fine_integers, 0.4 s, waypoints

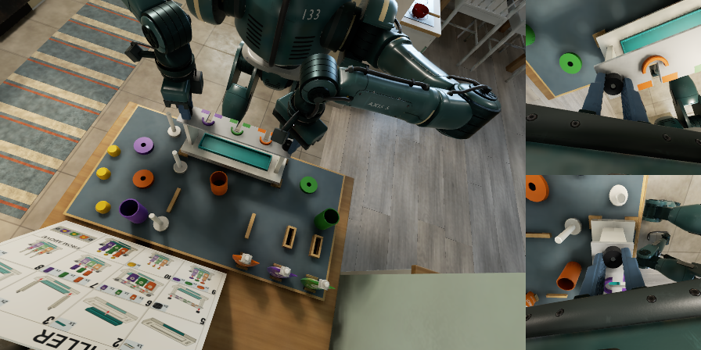R 376 -152 925, -1 0 -100, -97 -25 1, 23. L 379 107 924, 0 0 -100, -57 -82 0, 24. Base. Camera 702 63 1416, -41 2 -91, -28 95 14
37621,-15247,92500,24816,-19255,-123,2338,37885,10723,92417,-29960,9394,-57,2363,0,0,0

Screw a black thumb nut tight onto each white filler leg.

37574,-15289,92391,19552,-24565,-122,45,37840,10723,92316,-26849,16434,-62,32,2,-4,0
